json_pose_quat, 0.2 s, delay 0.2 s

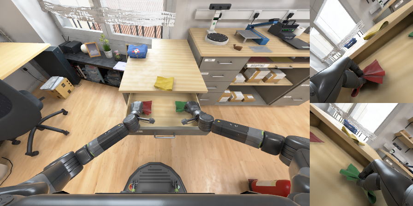R 522 -220 718, 42 5 -91, 90 13 42, 0, tips 15 38 126, 21 52 126, 3 53 127, -13 47 122, -27 49 109. L 520 95 720, 43 -1 -90, -90 3 -43, 0, tips 14 -38 126, 18 -52 126, 5 -52 126, -13 -47 122, -28 -49 109. Base. Head 0 49. Camera 104 -1 1339, 61 0 -80, 0 -100 0
{"right": {"position": [0.522, -0.220, 0.718], "rotation": [0.143, 0.640, 0.737, 0.161], "gripper": 0.000, "thumb": [0.015, 0.038, 0.126], "index": [0.021, 0.052, 0.126], "middle": [0.003, 0.053, 0.127], "ring": [-0.013, 0.047, 0.122], "little": [-0.027, 0.049, 0.109]}, "left": {"position": [0.520, 0.095, 0.720], "rotation": [0.152, -0.677, 0.702, -0.157], "gripper": 0.000, "thumb": [0.014, -0.038, 0.126], "index": [0.018, -0.052, 0.126], "middle": [0.005, -0.052, 0.126], "ring": [-0.013, -0.047, 0.122], "little": [-0.028, -0.049, 0.109]}, "base": [0.000, 0.000, 0.000], "head": [0.001, 0.850]}

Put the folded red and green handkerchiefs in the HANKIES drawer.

{"right": {"position": [0.521, -0.220, 0.717], "thumb": [0.016, 0.054, 0.121], "index": [0.020, 0.043, 0.123], "middle": [0.004, 0.048, 0.124], "ring": [-0.013, 0.048, 0.122]}, "left": {"position": [0.520, 0.096, 0.718], "thumb": [0.017, -0.063, 0.116], "index": [0.019, -0.037, 0.120], "middle": [0.005, -0.045, 0.123], "ring": [-0.013, -0.048, 0.121], "little": [-0.027, -0.049, 0.109]}}
